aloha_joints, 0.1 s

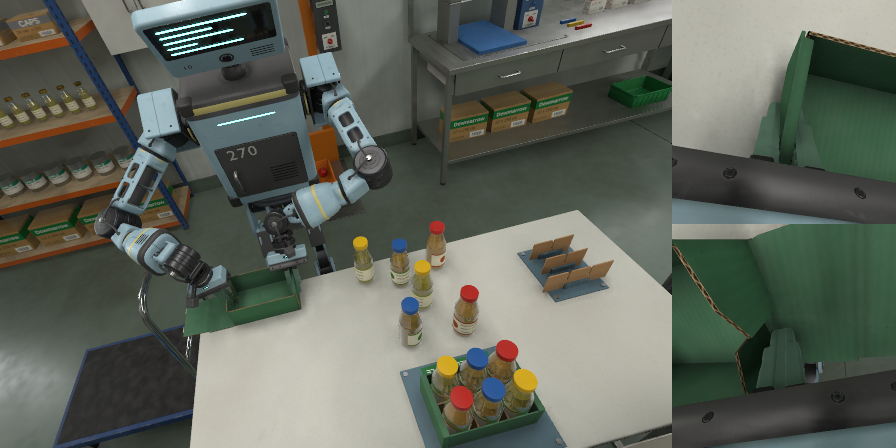R joints 58 43 -62 101 70 -81 50, 432 -184 23, -2 26 -97, -1 -97 -26, 0. L joints 85 16 -105 103 37 -78 99, 459 22 31, 52 0 -86, 0 -100 0, 9. Torso joints 499. Base. Camera 1143 143 878, -73 4 -68, 19 97 -15
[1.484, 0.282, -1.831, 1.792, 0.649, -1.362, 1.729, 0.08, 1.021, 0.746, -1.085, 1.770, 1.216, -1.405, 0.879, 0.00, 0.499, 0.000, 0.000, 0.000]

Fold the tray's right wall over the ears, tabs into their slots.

[1.480, 0.281, -1.833, 1.787, 0.648, -1.358, 1.728, 0.00, 0.944, 0.893, -1.062, 1.941, 1.107, -1.304, 0.926, 0.00, 0.499, 0.000, 0.000, 0.000]
